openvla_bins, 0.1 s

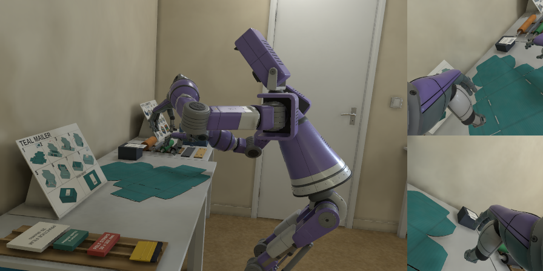R -183 75 1907, -49 78 39, -73 -61 30, 56, tips 15 11 124, 21 82 126, 4 82 125, -12 82 122. L -174 -28 1523, 0 99 15, 91 6 -41, 56, tips 15 -11 124, 21 -82 126, 4 -82 125, -12 -82 122. Base. Camera 1314, 6 -98 -19

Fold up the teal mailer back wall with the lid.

128 131 129 128 128 128 126 128 125 128 128 132 128 128 134 128 128 130 128 114 141 126 127 128 126 126 128 131 128 128 124 128 128 122 128 128 126 128 128 128 128
